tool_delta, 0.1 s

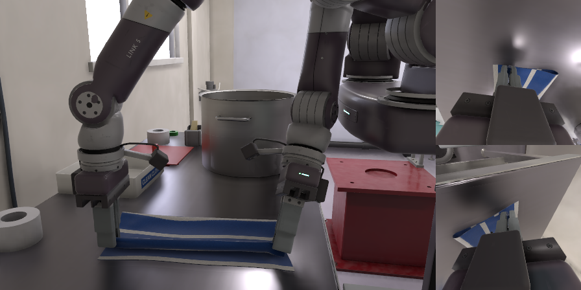R 100 290 501, -27 88 -39, -4 -42 -91, 7. L -181 291 526, -1 100 1, 10 -1 100, 8. Base. Camera 315, 0 25 97, 100 1 0

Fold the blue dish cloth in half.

R501501500500500500498 L500499500500500500498 B500500500
